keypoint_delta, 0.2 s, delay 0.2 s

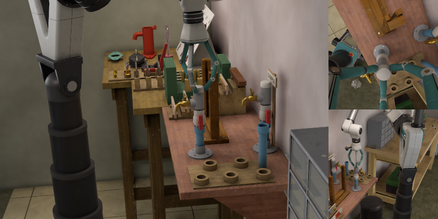R 75 529 1584, 3 100 -4, 63 -5 -78, 26, tips 0 -18 196, 17 10 198, -17 10 198. Base. Camera 1550, -2 35 94, 100 5 0

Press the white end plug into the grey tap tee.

R500481501497500502503499494t500497499i502502500m497502500 B500500500
